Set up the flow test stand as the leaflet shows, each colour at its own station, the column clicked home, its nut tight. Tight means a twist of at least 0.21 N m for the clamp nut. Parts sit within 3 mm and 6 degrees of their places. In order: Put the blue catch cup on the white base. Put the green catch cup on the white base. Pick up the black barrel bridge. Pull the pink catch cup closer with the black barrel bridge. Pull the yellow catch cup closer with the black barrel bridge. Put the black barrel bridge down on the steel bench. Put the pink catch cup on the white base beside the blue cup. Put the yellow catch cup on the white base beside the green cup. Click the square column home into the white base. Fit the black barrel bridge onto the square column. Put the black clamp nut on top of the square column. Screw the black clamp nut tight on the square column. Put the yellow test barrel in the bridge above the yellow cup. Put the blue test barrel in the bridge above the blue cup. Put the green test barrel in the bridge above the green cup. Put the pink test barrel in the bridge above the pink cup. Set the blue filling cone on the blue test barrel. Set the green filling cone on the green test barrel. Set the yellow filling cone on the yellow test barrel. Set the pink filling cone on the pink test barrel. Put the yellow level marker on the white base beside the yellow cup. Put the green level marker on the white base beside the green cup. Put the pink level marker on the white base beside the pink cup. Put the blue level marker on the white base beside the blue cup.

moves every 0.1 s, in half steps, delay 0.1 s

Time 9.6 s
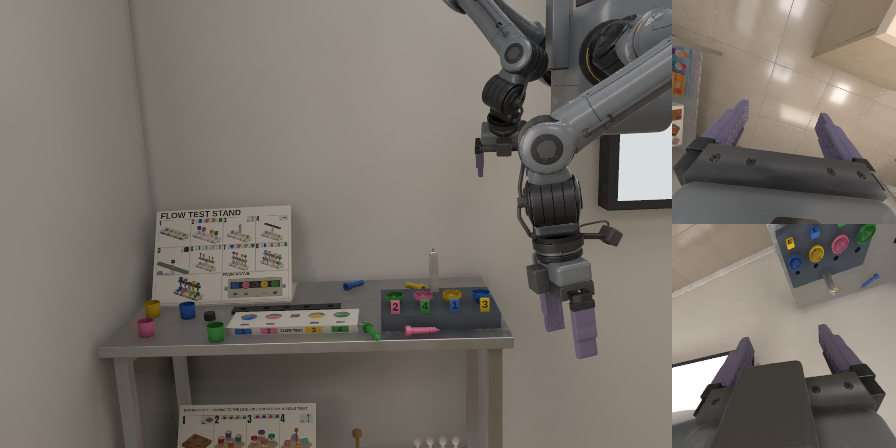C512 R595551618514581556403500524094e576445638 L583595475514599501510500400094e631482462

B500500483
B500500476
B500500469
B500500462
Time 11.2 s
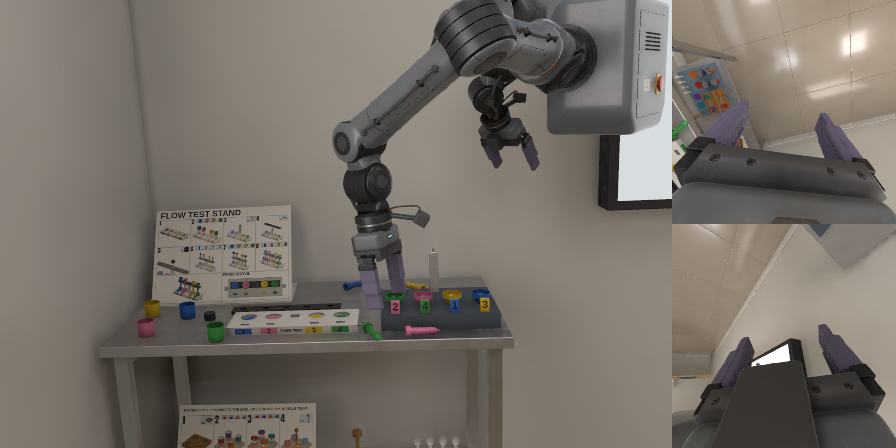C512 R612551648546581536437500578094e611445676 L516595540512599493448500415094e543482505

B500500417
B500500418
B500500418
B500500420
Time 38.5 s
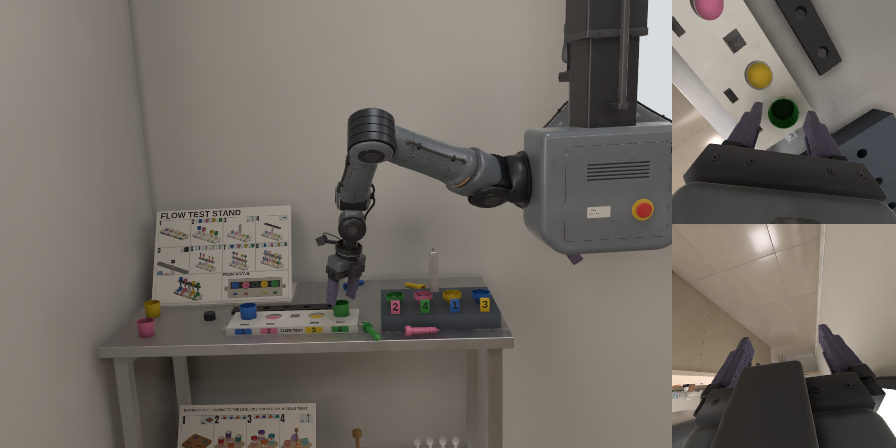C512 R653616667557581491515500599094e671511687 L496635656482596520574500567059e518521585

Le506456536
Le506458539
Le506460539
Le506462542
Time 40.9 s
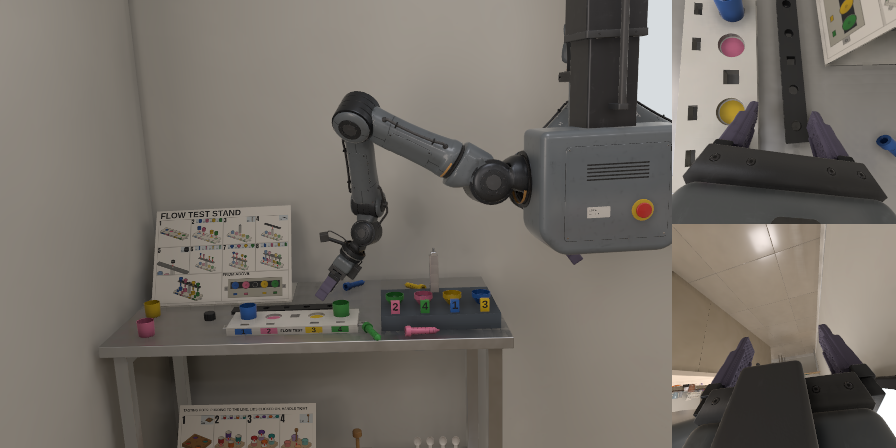C512 R653616667557581491515500599094e671511687 L482637679438578513520500598070e510519632

L483514530501474517500e468592531
L486510520501480514500e481568528
L491506511501488508500e494540526
L496502505500494506500
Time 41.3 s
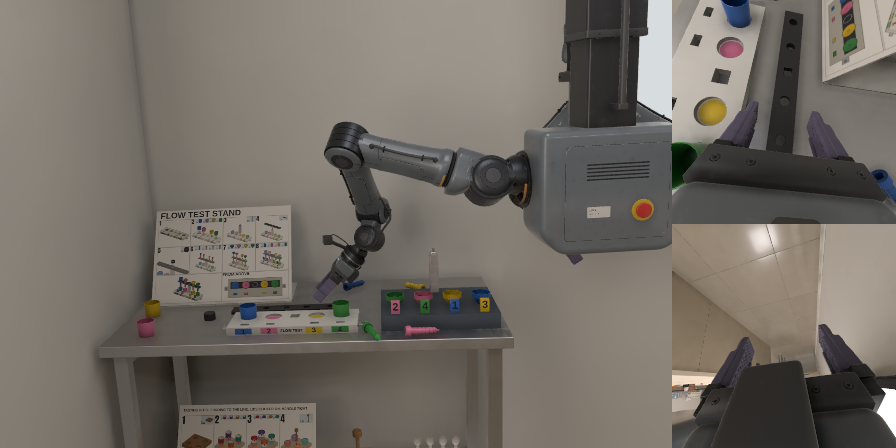C512 R653616667557581491515500599094e671511687 L479640684430571504505500600070e505534638

hold
hold
hold
L494510500
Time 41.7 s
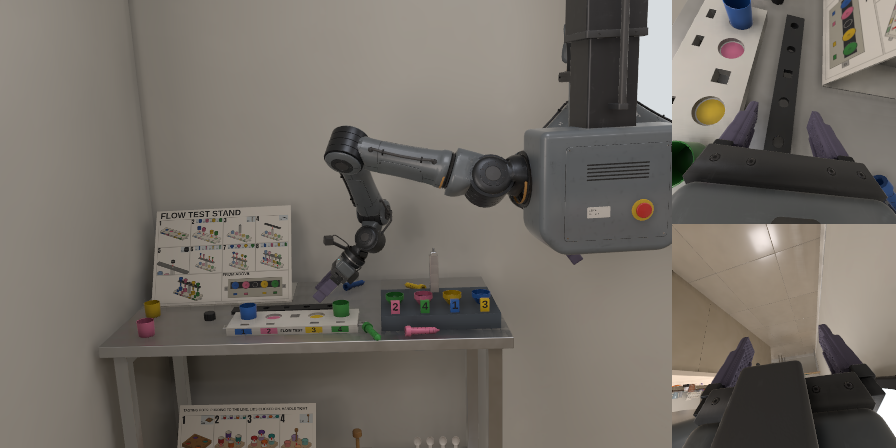C512 R653616667557581491515500599094e671511687 L479640684429571503504500600070e505535639

L489520501
L487528500
L486532501
L489526501
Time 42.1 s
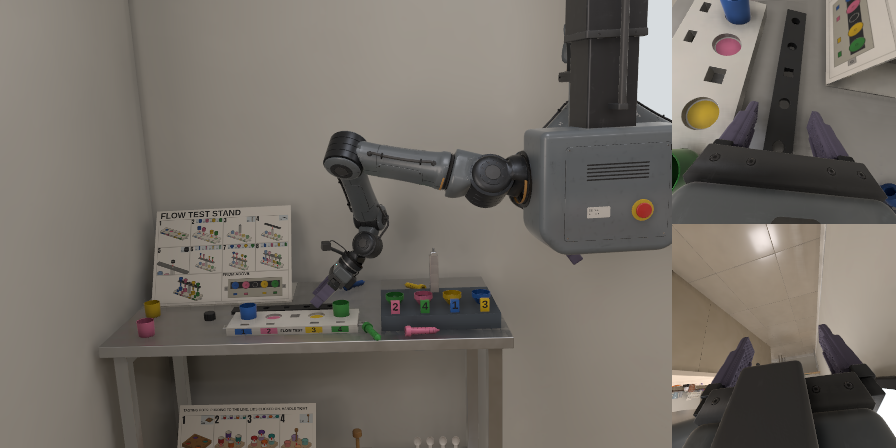C512 R653616667557581491515500599094e671511687 L477645684429571503504500600070e504538639

L492516501
L496508502
hold
L500500500
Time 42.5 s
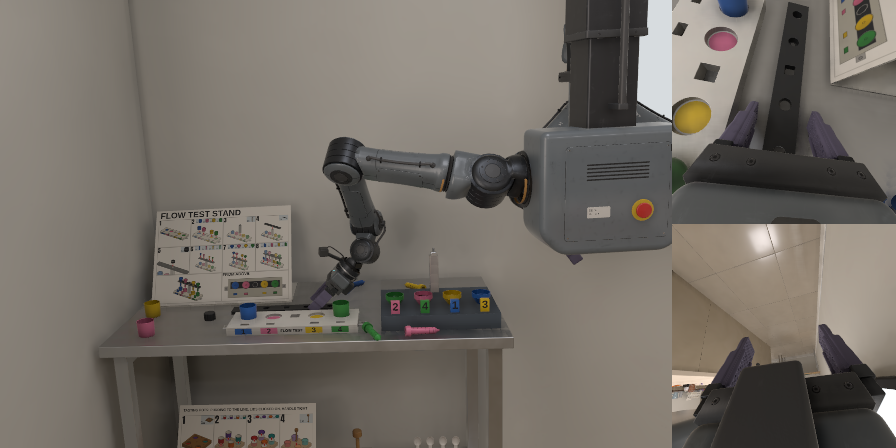C512 R653616667557581491515500599094e671511687 L475648684429571503504500600070e504541638

L500500500498500499460
L500500500500500500460
L500500500500500500460
hold
L500500500500500500460
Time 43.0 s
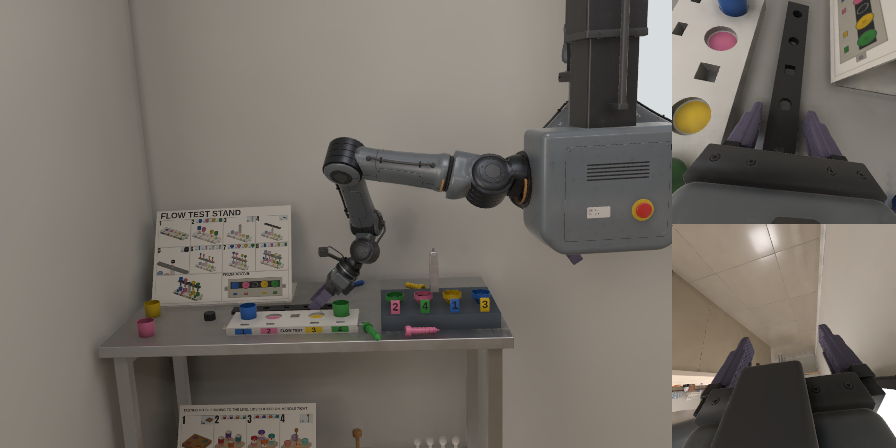C512 R653616667557581491515500599094e671511687 L475648684429571503504500600051e504541638

L500500500500500500460
L500500500500500500490
L500500500500500500490
L500500500500500500490
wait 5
L500492500
L500486500
L497472497
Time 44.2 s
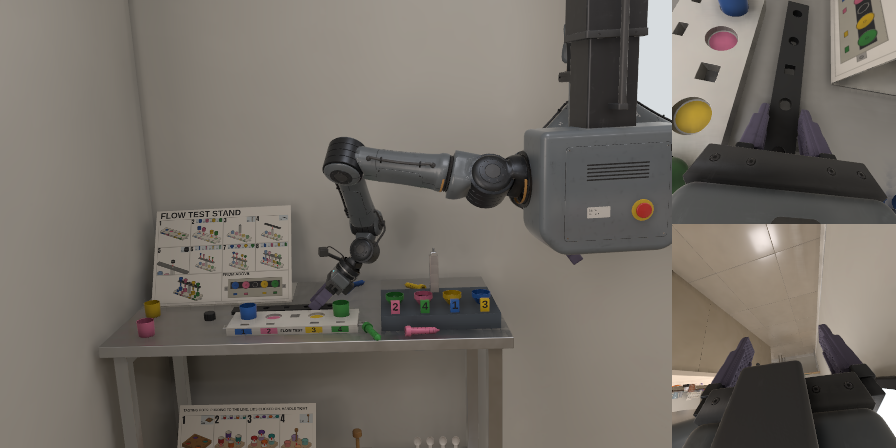C512 R654616667557581491515500599094e671511687 L475647684430571503504500600041e504540638

L489462491500500500500
L469452481500502497500
L448448469500502494500
L430446459499502492500
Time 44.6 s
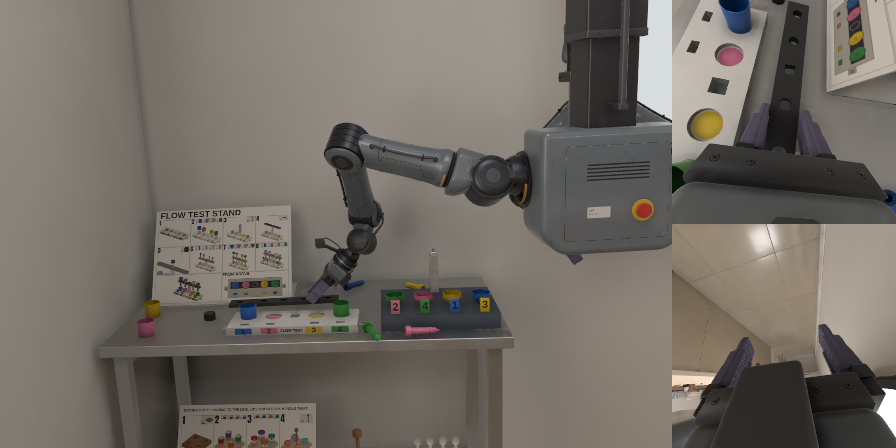C512 R654616667557581491515500599094e671511687 L471639681432573503505500600041e507525634

L421448454499502492500
L418456451499502492500e527440471
L414466450499504492500e521460476
L412472449499504492500
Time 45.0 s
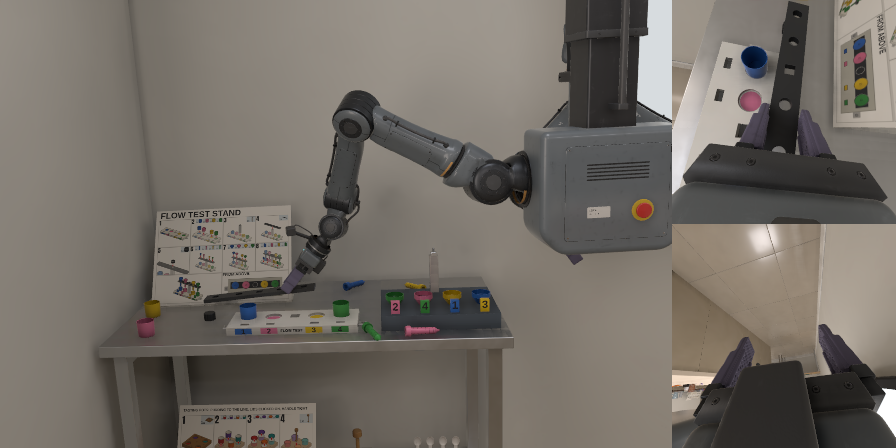C512 R653616667557581491515500599094e671511687 L454629671438578504507500600041e513511627

L411474448499502492500
L411476448499502492500
L409478449499502492500
L409478449499502492500
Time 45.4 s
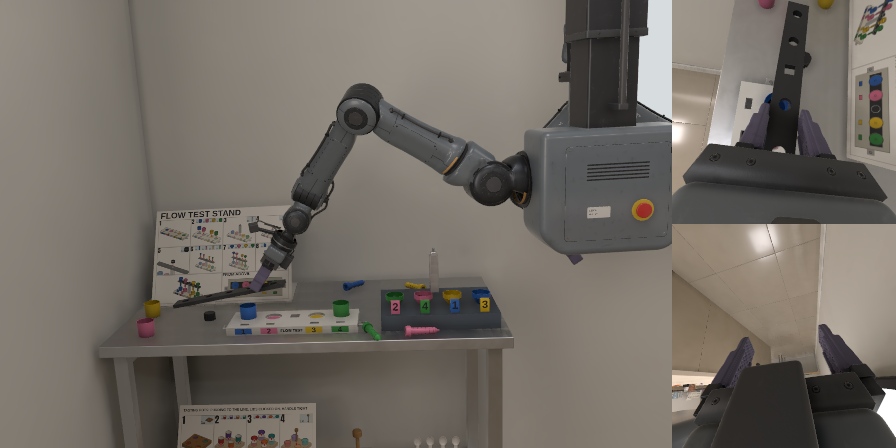C512 R653616667557581491515500599094e671511687 L434624659445583506510500600041e513511623

L411478448499504492500
L415478451498504493500
L423482455498502493500
L442486466498500496500
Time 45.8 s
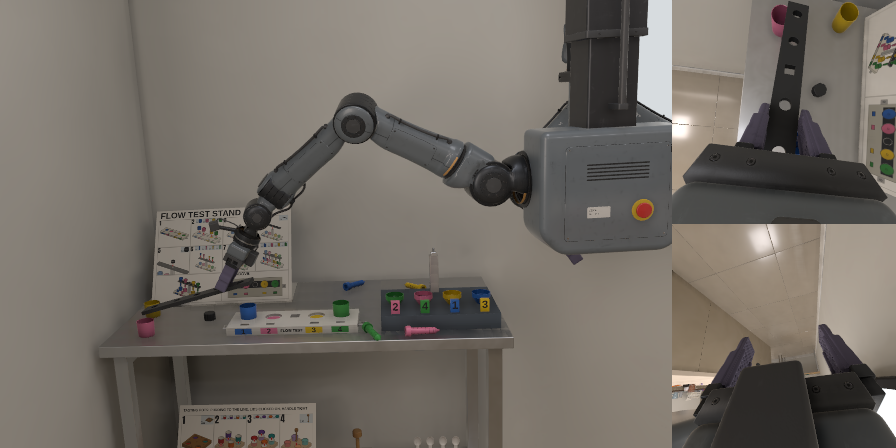C512 R653616667557581491515500599094e671511687 L415619648452587506512500599041e509519622

L463490479498500499500
L481494489500500500500
hold
hold
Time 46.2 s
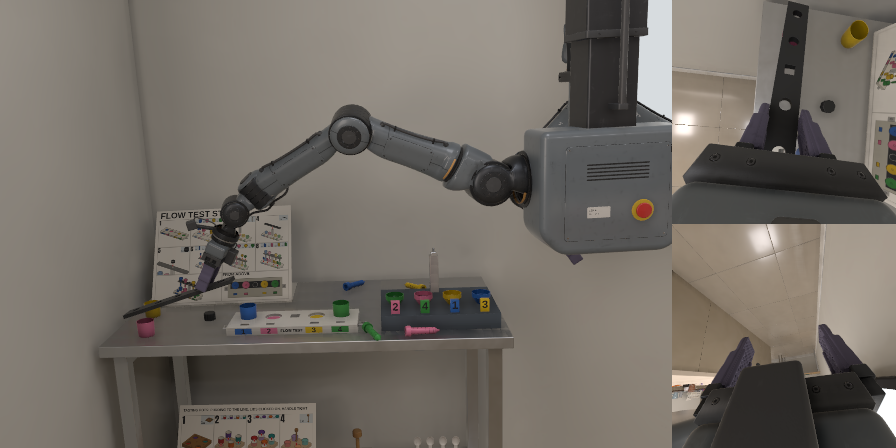C512 R653616667557581491515500599094e671511687 L408618644454589506513500599041e508522622

hold
L500506500
L500516500
L500524500
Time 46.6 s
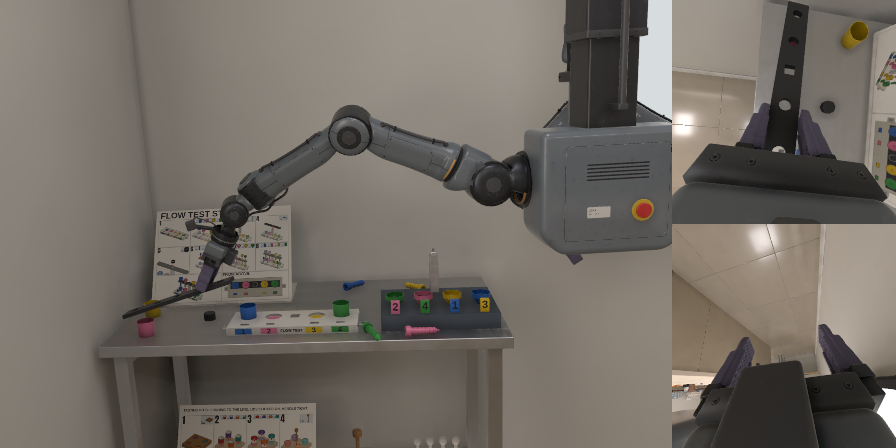C512 R653616667557581491515500599094e671511687 L408618644454589506513500599041e508522622

L500526500
L503520500
L508510499
L521504497
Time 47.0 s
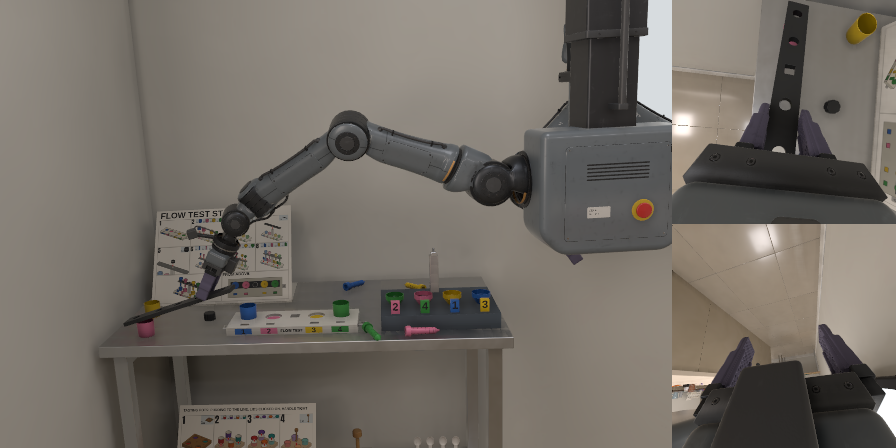C512 R653616667557581491515500599094e671511687 L409624644453588506513500599041e507524622

L534502494
L545502494
L549500495
L546502495
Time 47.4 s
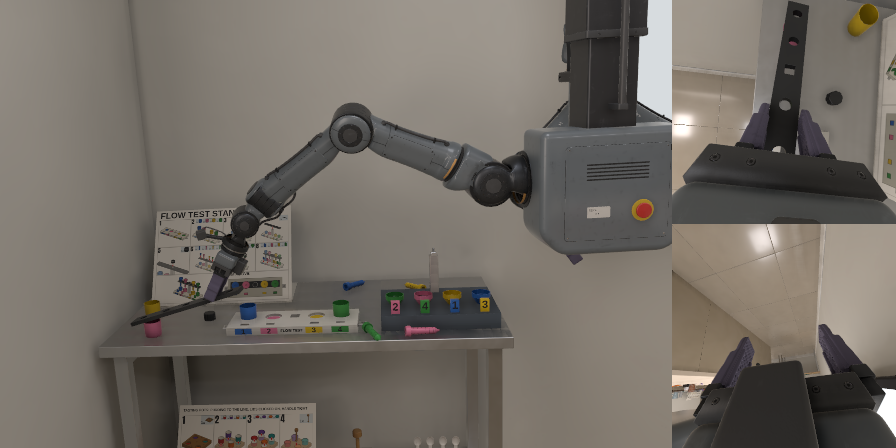C512 R653616667557581491515500599094e671511687 L417624643453588506513500599041e510518619

L539502494
L528502495
L517500496
hold
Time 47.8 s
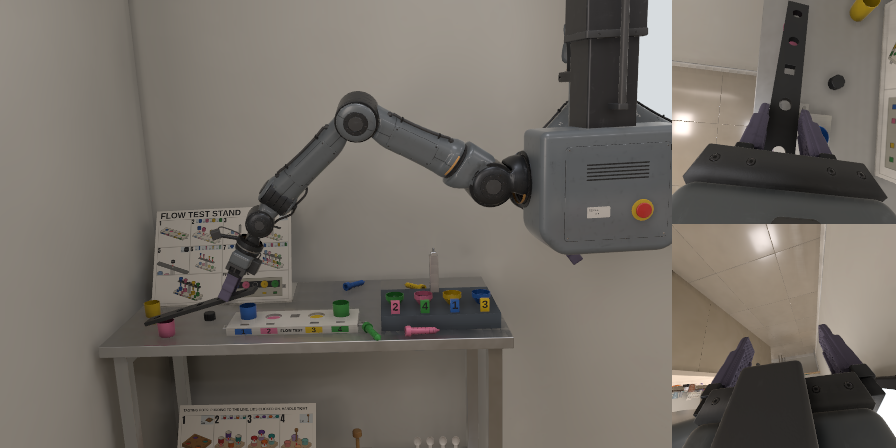C512 R653616667557581491515500599094e671511687 L424624642453588506513500599041e512514617

L503502500
hold
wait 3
L502494501
L500486503
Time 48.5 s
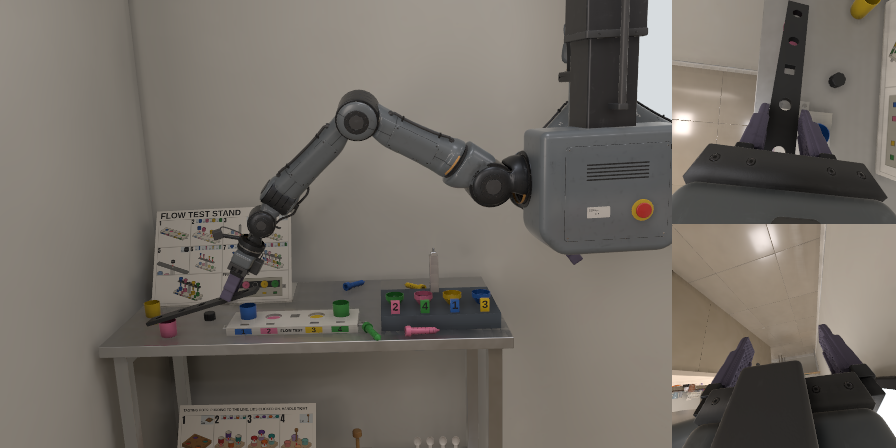C512 R653616667557581491515500599094e671511687 L424624642453588506512500599041e512513618

L492476509500502500500
L480470520500504503500e504492514
L465476544500506503500
L452484569502510501500
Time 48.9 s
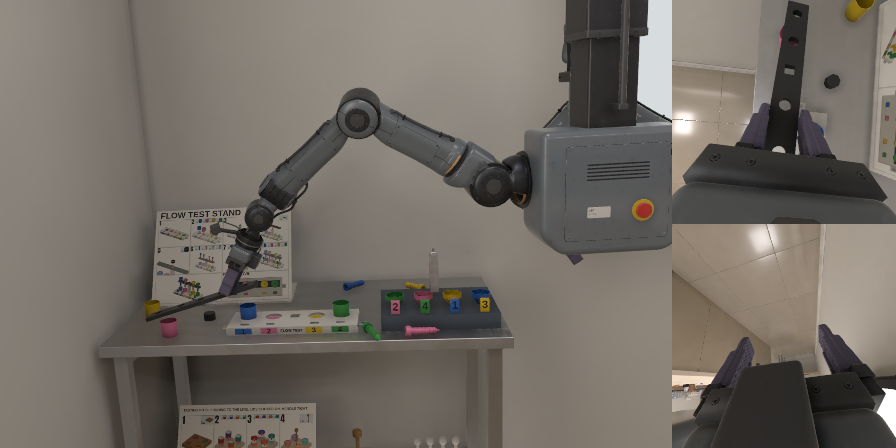C512 R654616667557581491515500599094e671511687 L422619645454588507515500599041e512513621

L441492584500512500500
L438494589499512502500
L443498583500510503500
L451498573502510501500
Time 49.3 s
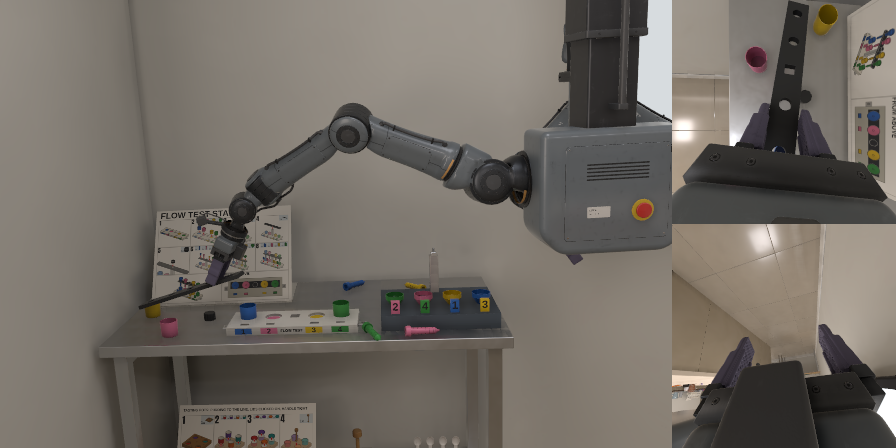C512 R653616667557581491515500599094e671511687 L409618663455589510523500597041e506527631

L458498559502508501500
L466498542500506503500
L478498529500504503500
hold
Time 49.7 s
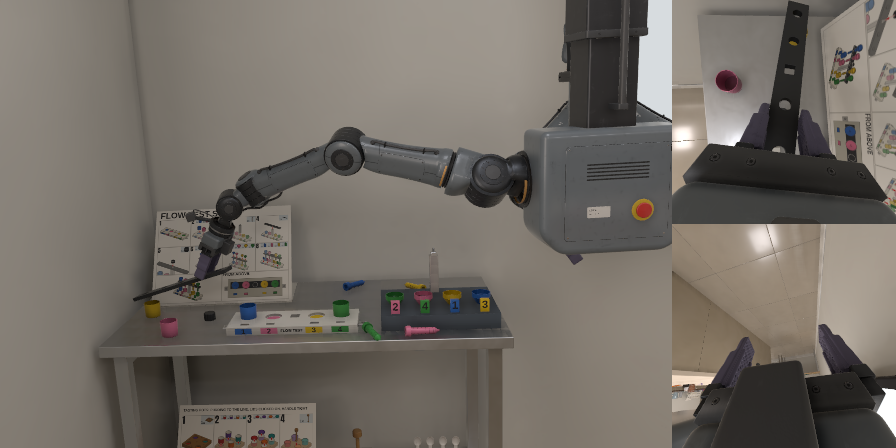C512 R653616667557581491515500599094e671511687 L401618674456589513528500596041e505538641

L496498505
hold
hold
L500506500
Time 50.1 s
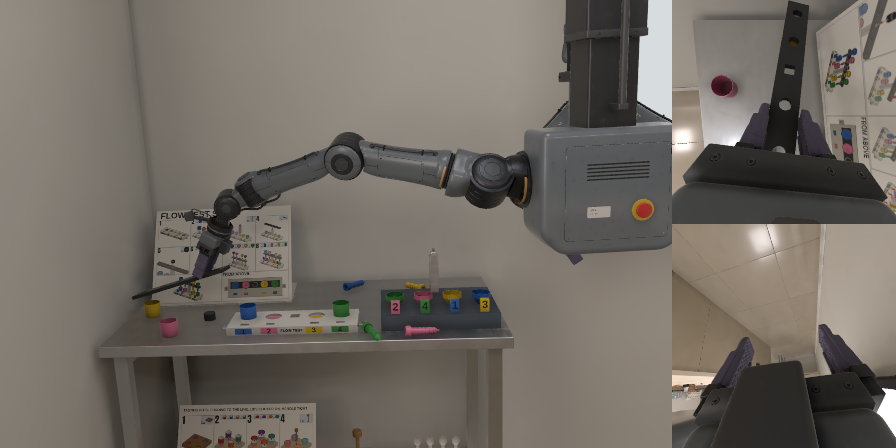C512 R653616667557581491515500599094e671511687 L401618675456589513528500596041e505538641

L498516499
L497524500
L499524502
L501520498
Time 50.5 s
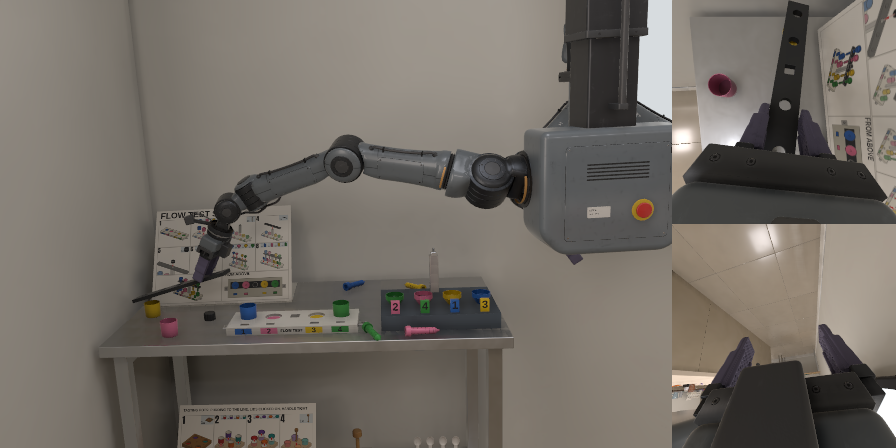C512 R653616667557581491515500599094e671511687 L401622675456589513529500596041e504541641

L504512498
L517506496
L531502492
L542500488e500462466
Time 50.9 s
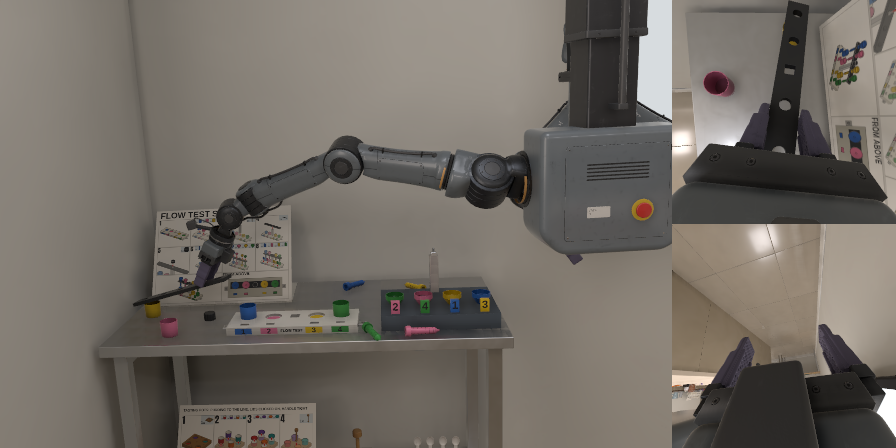C512 R653616667557581491515500599094e671511687 L403624675454588514529500596041e504537638

L546500486
L548500483
L548500483
L547502485
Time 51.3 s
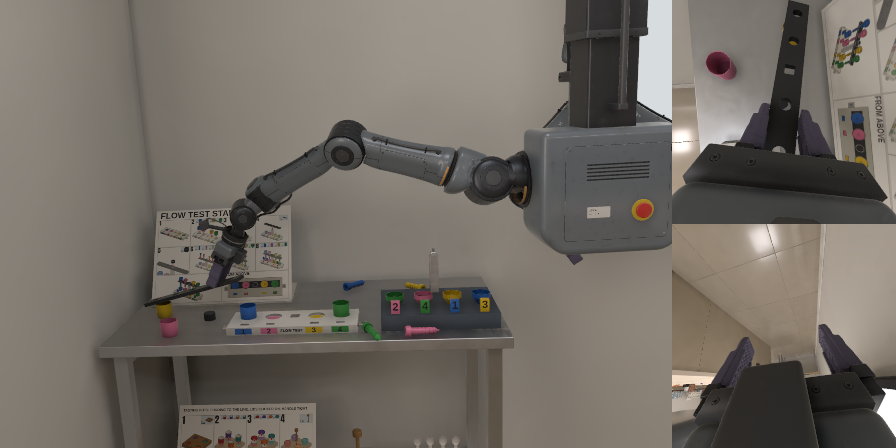C512 R653616667557581491515500599094e671511687 L413624672454588514529500596041e506527630

L547502485
L549500486
L549500486
L544502485
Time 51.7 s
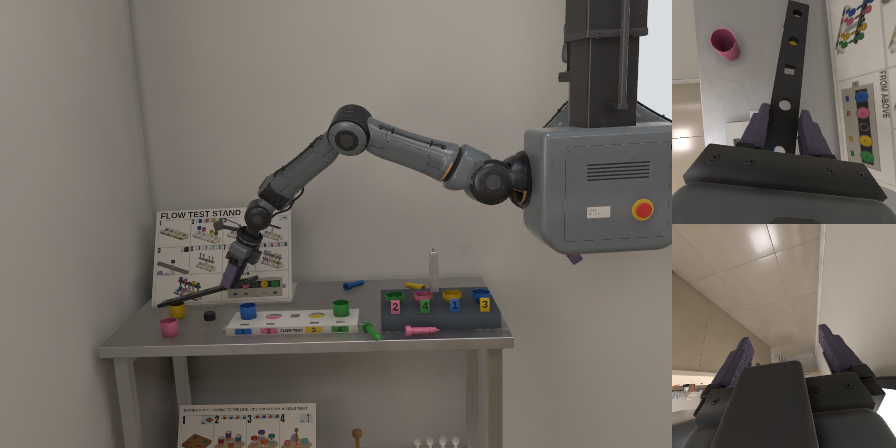C512 R653616667557581491515500599094e671511687 L423624669454588514528500596041e509519625

L537502487
L525500492
L514500496
hold
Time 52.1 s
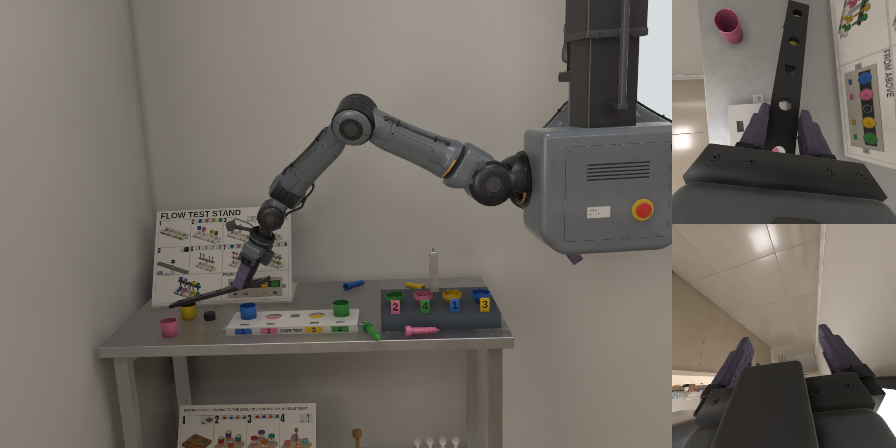C512 R653616667557581491515500599094e671511687 L430624667455588514528500596041e511515623

L503502500
L503502500
hold
hold
